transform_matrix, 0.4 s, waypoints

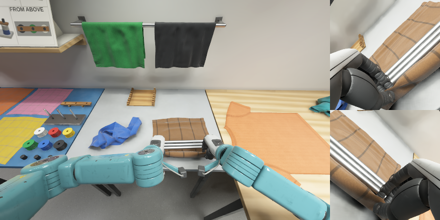R 422 -165 803, 9 0 -100, 100 -1 9, 3, tips 15 38 124, 21 56 125, 4 56 125. L 420 22 801, 9 0 -100, -100 1 -9, 0, tips 14 -42 123, 21 -56 125, 4 -57 124. Base. Head 0 45. Camera 180 0 1290, 71 0 -71, 0 -100 0
right matrix: 0.011 0.996 0.087 0.422 1.000 -0.011 -0.001 -0.165 0.000 0.087 -0.996 0.803; gripper: 0.003; thumb: 0.015 0.038 0.124; index: 0.021 0.056 0.125; middle: 0.004 0.056 0.125
left matrix: -0.013 -0.996 0.091 0.420 -1.000 0.013 -0.003 0.022 0.002 -0.091 -0.996 0.801; gripper: 0.000; thumb: 0.014 -0.042 0.123; index: 0.021 -0.056 0.125; middle: 0.004 -0.057 0.124
base: 0.000 0.000 0.000
head: 0.001 0.785

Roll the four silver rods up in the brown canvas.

right matrix: 0.012 0.979 0.204 0.427 1.000 -0.012 -0.002 -0.166 0.001 0.204 -0.979 0.811; gripper: 0.004; thumb: 0.015 0.037 0.125; index: 0.021 0.057 0.126; middle: 0.004 0.057 0.125
left matrix: -0.012 -0.979 0.204 0.426 -1.000 0.012 -0.003 0.021 0.001 -0.204 -0.979 0.811; thumb: 0.017 -0.047 0.120; index: 0.021 -0.051 0.122; middle: 0.004 -0.055 0.124
head: 0.003 0.784
